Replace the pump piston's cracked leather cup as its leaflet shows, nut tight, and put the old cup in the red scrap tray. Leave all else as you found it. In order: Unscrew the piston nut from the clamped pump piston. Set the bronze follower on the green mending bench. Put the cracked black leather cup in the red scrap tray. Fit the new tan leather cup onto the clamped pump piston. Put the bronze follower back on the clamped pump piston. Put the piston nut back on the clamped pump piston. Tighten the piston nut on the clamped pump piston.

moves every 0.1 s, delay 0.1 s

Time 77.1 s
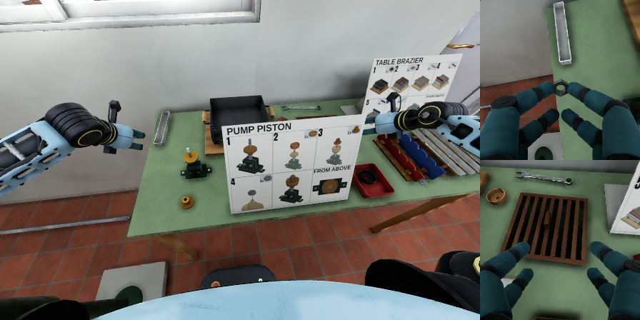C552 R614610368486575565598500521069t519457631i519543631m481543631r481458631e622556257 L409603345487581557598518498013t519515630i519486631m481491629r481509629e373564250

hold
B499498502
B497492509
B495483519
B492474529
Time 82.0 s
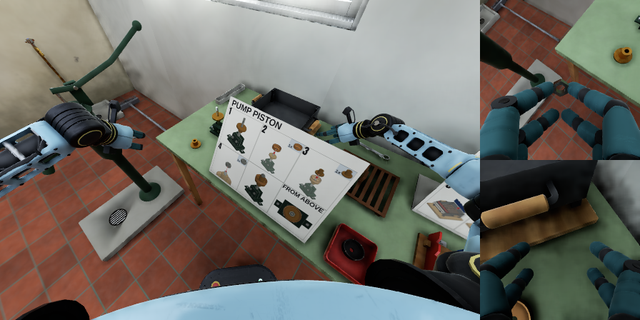C552 R593631378469574559588500547069t519457631i519543631m481543631r481457631e614570272 L409603345487581557598518498013t519515630i519486631m481491629r481509629e373564250

R499501495500499500500
R497500490500497500500
R494500482500494500500
R491500474500492500500
R488500467500489500500 Lt500497500i499506498
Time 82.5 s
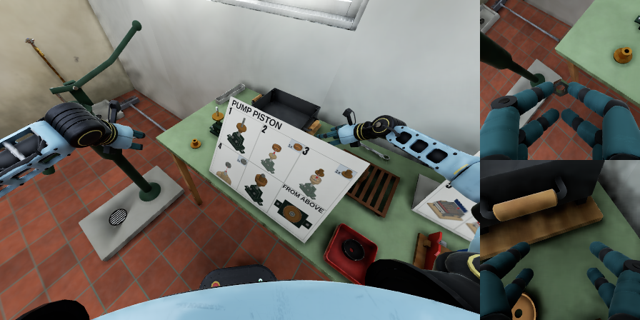C552 R591631374466575557586500551069t519457631i519543631m481543631r481457631e616568269 L409603345487581557598518498013t519515630i519486631m481491629r481509629e373564250

R487500463500488500500
R487500463500488500500
R488500465500488501500
R490500472500490501500
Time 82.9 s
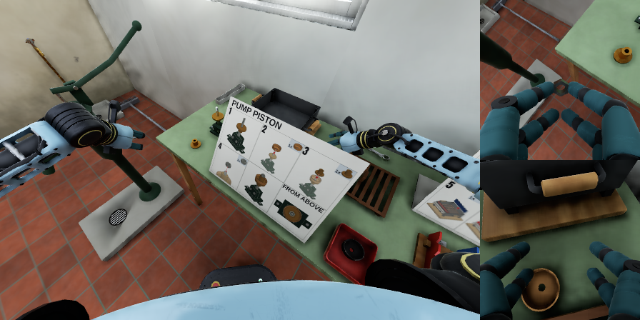C552 R587631362459574553579499562069t519457631i519543631m481543631r481457631e620564262 L409603345487581557598518498013t519516631i519486631m481491629r481509629e373564251

R493500479500493501500
R495500488
R498500494
hold
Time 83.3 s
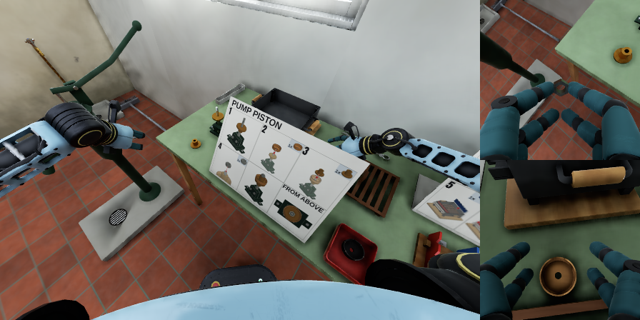C552 R585631357456574551575500566069t519457631i519543631m481543631r481457631e621562259 L409603345487581557598518498013t519516631i519486631m481491629r481509629e373564251

hold
hold
R500503499
R500507499
R499512499
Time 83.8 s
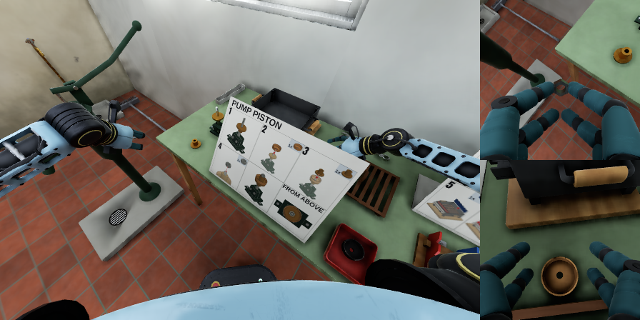C552 R585631357455574550575500566069t519457631i519543631m481543631r481457631e621562259 L409603345487581557598518498013t519516631i519486631m481491629r481509629e373564251

R499516499
R499516499
R500515499
R500511499
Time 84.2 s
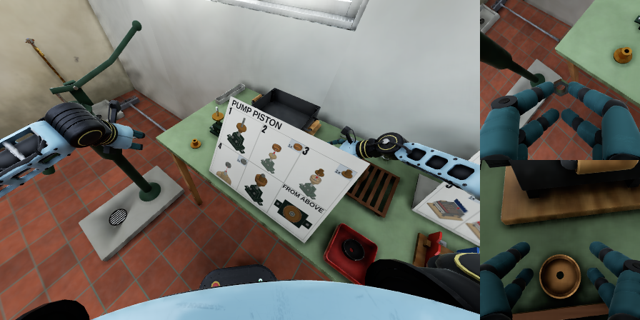C552 R585636357455574550575500566069t519457631i519543631m481543631r481457631e620564260 L409603345487581557598518498013t519516631i519486631m481491629r481509629e373564250

R500508499
hold
R500502499
hold
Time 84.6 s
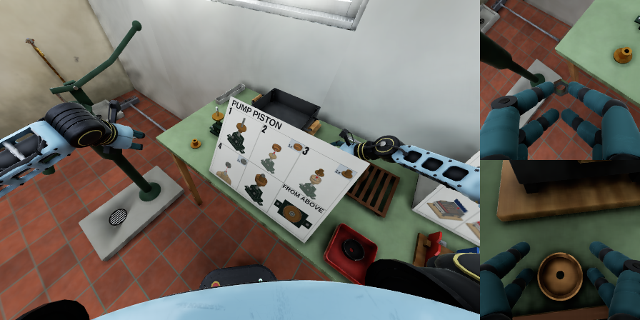C552 R585638357455574550575500566069t519457631i519543631m481543631r481457631e620565260 L409603345487581557598518498013t519516631i519486631m481491629r481509629e373564250

hold
Rt500510500i500490500m500490500r500505500
hold
Rt500505500i500495500m500495500r500505500
Rt500503500i500496500m500496500r500505500
Rr500505500
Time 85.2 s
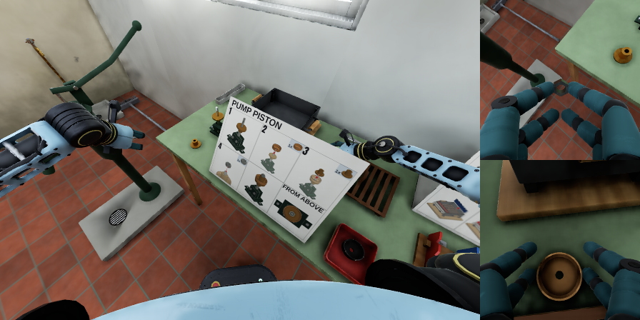C552 R585638357455574550575500566053t519465631i519535631m481535631r481463631e620565260 L409603345487581557598518498013t519516631i519486631m481491629r481509629e373564250

Rt500501500i500499500m500499500r500501500
Rt500503499i500494499m500494499r500506499
Rt500507499i500489498m500488498r500511499
R500499499t500508498i500487497m500486497r500514498
R500496499t500498500i500503500m500499500r500504500
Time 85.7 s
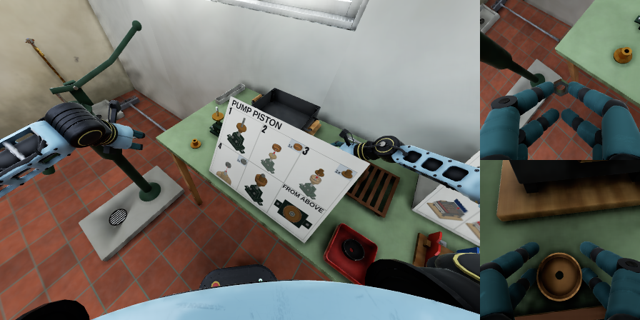C552 R585638357455574550575500566040t519471630i519527630m481533631r481465631e620565260 L409603345487581557598518498013t519516631i519486631m481491629r481509629e373564250

R500489499t500495501m500499500
R500480499r500505500
R500469499i500504501m500497500
R500458499m500496500r500505500 Lt500496498i499505498
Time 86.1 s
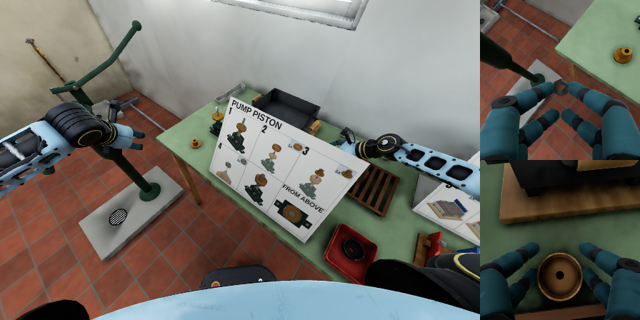C552 R585634357455574550575500566047t519468631i519531630m481535631r481465631e621563259 L409603345487581557598518498013t519516631i519486631m481491629r481509629e373564250

R500448500500501500500r500505500
R500441500500503500500m500495500r500506500
R499437500501506501500m500494500
R499433501501509501500r500506500
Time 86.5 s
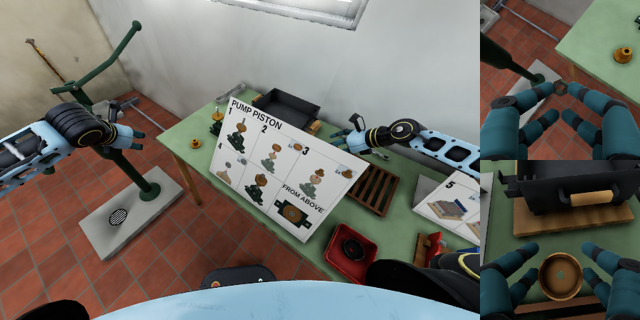C552 R585616357457574551576500565048t519468631i519532631m481535631r481466631e622556255 L409603345487581557598518498013t519515630i519486631m481491629r481509629e373564250

R498432501502512501500m500493499r500506500
R498431501502514501500m500492499
R497431502502515502500r500507499
R496431502502516502500m500492499
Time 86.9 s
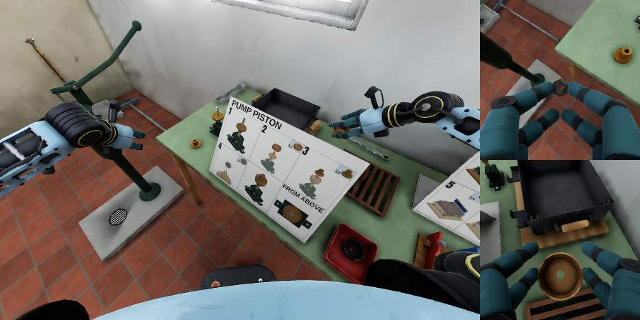C552 R585597358463573557583499555048t519468631i519532631m481535631r481466632e623552252 L409603345487581557598518498013t519515630i519486631m481491629r481509629e373564251

R495432502502518501500m500491499r500508499
R495432503502519501500
R494435503502520501500r500508499
R494440503502518501500m500490498
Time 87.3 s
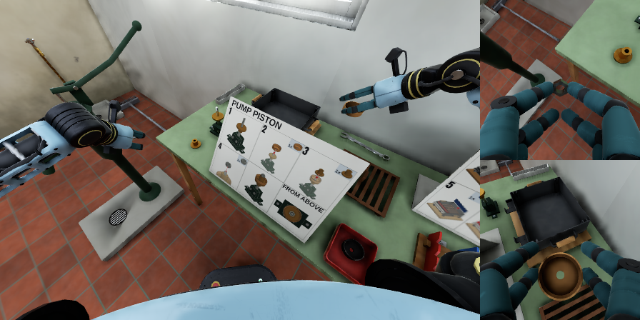C552 R583571359475571566594500535048t519468631i519532631m481535631r481466632e623551254 L409603345487581557598518498013t519515630i519486631m481491629r481509629e373564251

R495451502502515501500r500509498e493506527
R497464501502511500500m500490498e494502521
R498478500501507500500m500490498r500510498
R499490499501504500500m500489498
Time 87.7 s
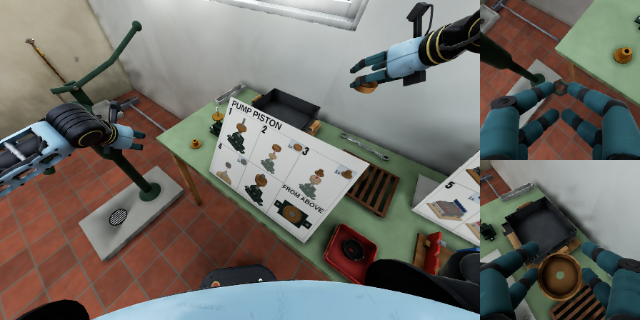C552 R582556360486570570598500519048t519468631i519532631m481534631r481466631e621554262 L409604345487581557598518498013t519515630i519486631m481491629r481509629e373564250

Rr500511498
hold
Rm500489499
Rm500488499r500512498
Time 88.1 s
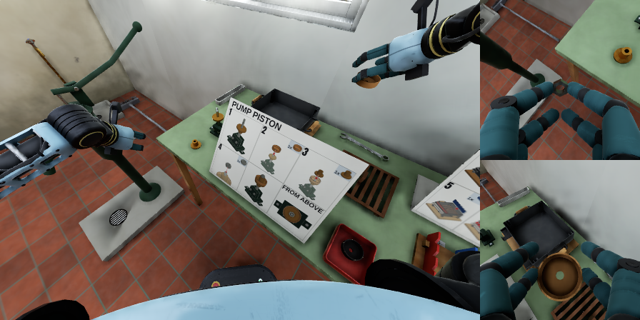C552 R582554360488569571599500517048t519468631i519532631m481534631r481466631e620554262 L409604345487581557598518498013t519515630i519486631m481491629r481509629e373564250

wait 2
Rm500487498r500512498
R499501499r500513498
hold
Rm500486498
Rr500514498
hold
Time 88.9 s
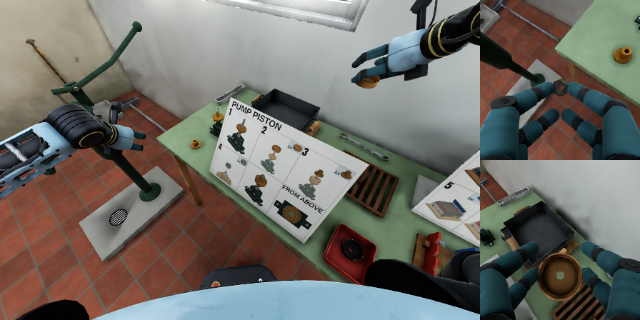C552 R582554360488569571599500517048t519468631i519532631m481534631r481466631e620554262 L409604345487581557598518498013t519515630i519486631m481491629r481509629e373564250

Rm500486497
Rm500485497
Rr500515498 B502504495
B505512486
Rm500485497 B508521476
Rr500516498 B511530466
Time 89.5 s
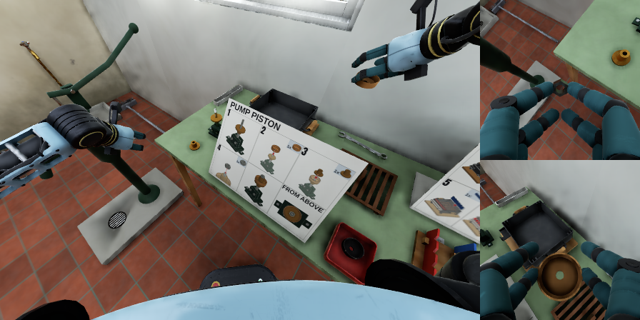C552 R582554360488569571599500517048t519468631i519532631m481534631r481466631e619554263 L409604345486581557598518498013t519515630i519486631m481491629r481509629e373564251

B515537457
Rm500484497r500517497 B518544448
B521550441
B523555435
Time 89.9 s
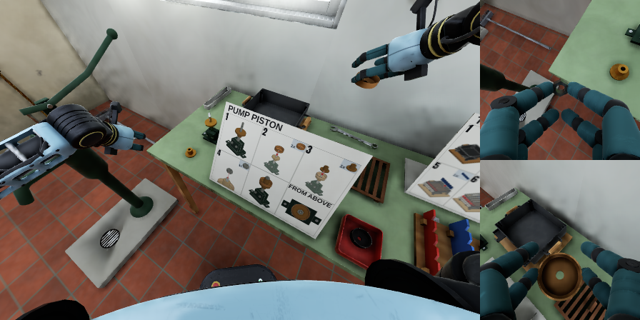C552 R582554360488569571599500517048t519468631i519532631m481533631r481466631e620554263 L409604345487581557598518498013t519515630i519486631m481491629r481509629e373564251

B525559431
Rr500518497 B527562427
B528563425
Rm500483496r500518496 B528564424
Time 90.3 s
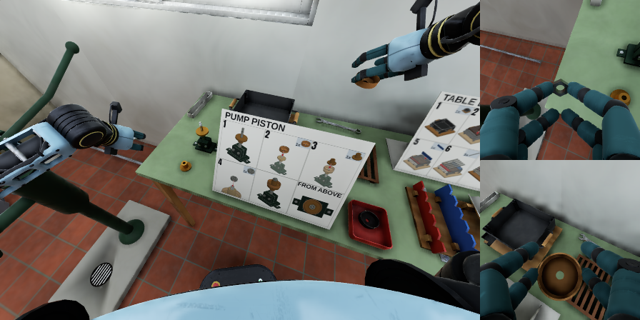C552 R582554360488569571599500517048t519468631i519532631m481534631r481466631e620554263 L409604345487581557598518498013t519515630i519486631m481491629r481509629e374564251

B528564424
Rr500519496 B527562426
B526559430
Rm500482496 B524555435
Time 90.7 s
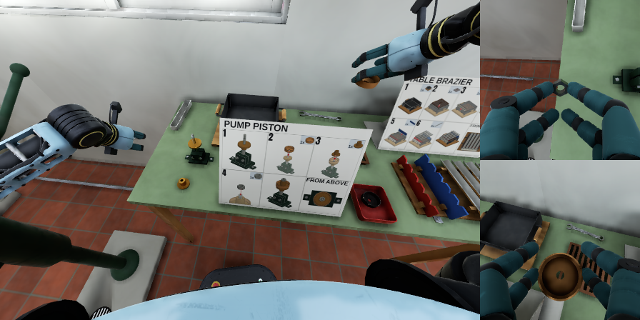C552 R582554360488569571599500517048t519468631i519532631m481534631r481467631e621554263 L410604345487581557598518498013t519515630i519486631m481491629r481509629e374564251

Rr500519496 B521550441
B518544449
Rm500481496 B515537457
B512529465
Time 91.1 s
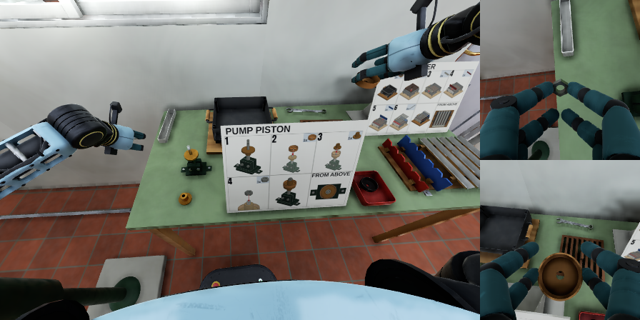C552 R582554360488569571599500517048t519468631i519532631m481534631r481466631e621554262 L410604345487581557598518498013t519515630i519486631m481491629r481509629e374564250

B508521475
Rm500480496r500520495 B505513485
hold
hold
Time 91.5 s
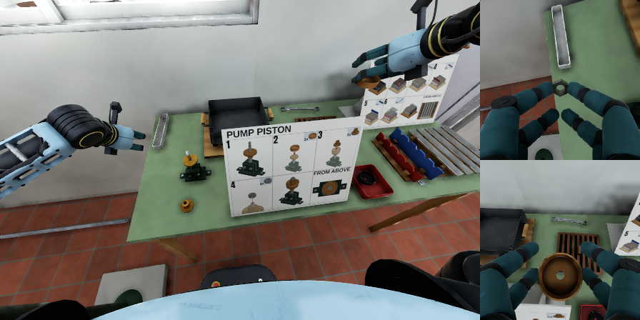C552 R582554360488569571599500517048t519468631i519532631m481534631r481467631e621554262 L410604345487581557598518498013t519515630i519486631m481491629r481509629e374564250

hold
Rm500479496r500520495
hold
Rr500521495
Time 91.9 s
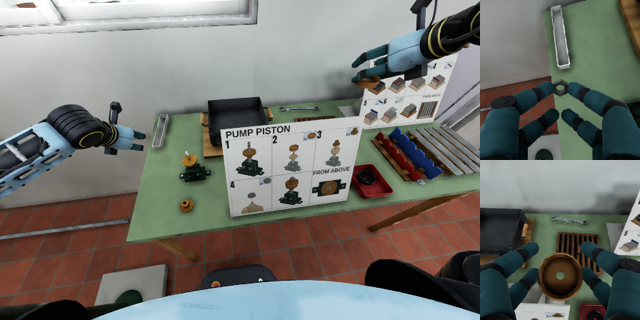C552 R582554360488569571599500517048t519468631i519532631m481534631r481467631e620554262 L409604345487581557598518498013t519515630i519486631m481491629r481509629e373564250

hold
Rm500478495
hold
Rm500477495
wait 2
R494500498r500521495
R487500497500499500500m500476495
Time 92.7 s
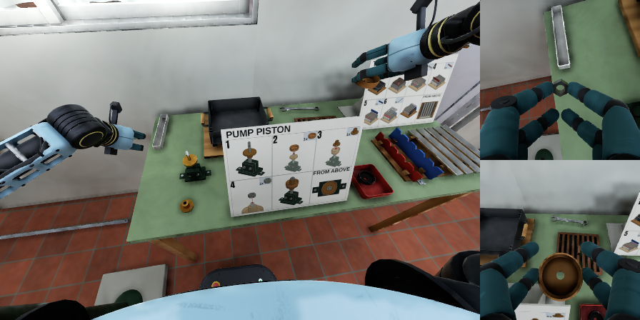C552 R582554360488569571599500517048t519468631i519532631m481534631r481467631e620554263 L409604345487581557598518498013t519515630i519486631m481491629r481509629e373564250

R474500495
R462500494500498500500r500522495
R448499492500497500500
R438499490500496500500m500475494
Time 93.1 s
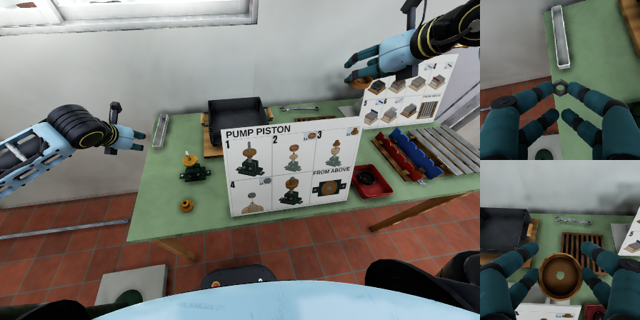C552 R573554359487569571598500518048t519468631i519532631m481534631r481467631e618556268 L409604345487581557598518498013t519515630i519486631m481491629r481509629e373564250

R432499489500496500500
R430499489500496500500
R429499489500496500500 Li499506498
R429499489500496500500
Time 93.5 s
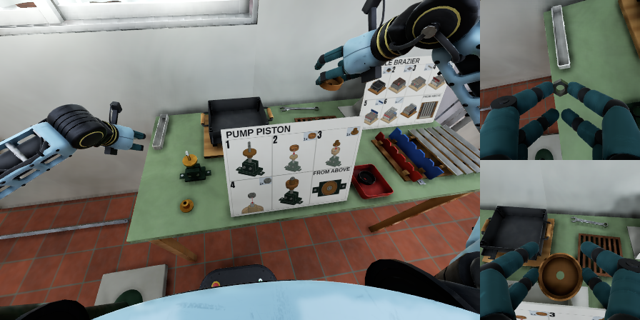C552 R551554356484570570597500522048t519468631i519532631m481534631r481467631e609559283 L409604345487581557598518498013t519515630i519486631m481491629r481509629e373564250

R429500488500495500500m500474494
R430500488500495500500r500523495
R430501487500494500500
R431501487499494500500
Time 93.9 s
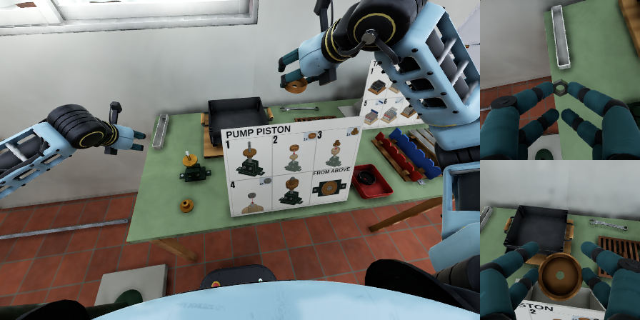C552 R527554353481570569596499527048t519468631i519532631m481533631r481467631e595558296 L409604345487581557598518498013t519515630i519486631m481491629r481509629e374564250

R431501487499494500500m500474493
R431502487499494500500
R431502486499494500500
R431502486499493500500r500524494
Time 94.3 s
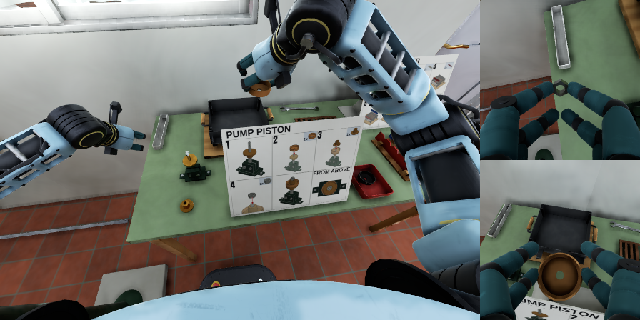C552 R504554349477571566594499533048t519468631i519532631m481533631r481466631e578555305 L409604345487581557598518498013t519515630i519486631m481491629r481509629e374564250

R431502486499493500500
R432505487498494500500m500473493r500525494
R434510488498494500500
R438517489499495500500
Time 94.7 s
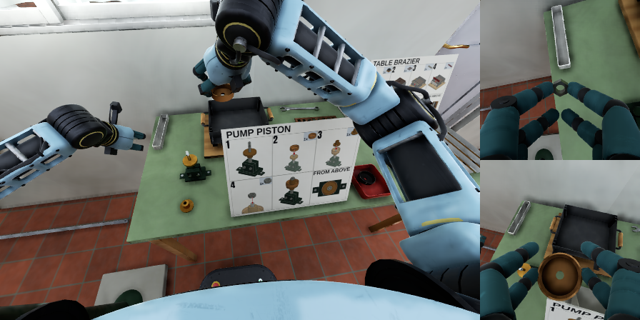C552 R480555345473573563592499540048t519468631i519532631m481533631r481466631e560552309 L409604345487581557598518498013t519515630i519486631m481491629r481509629e374564250

R442528490499496501500
R448537491499497501500e461513497
R456545492m500473492r500526494e468520496
R465550494500498501500
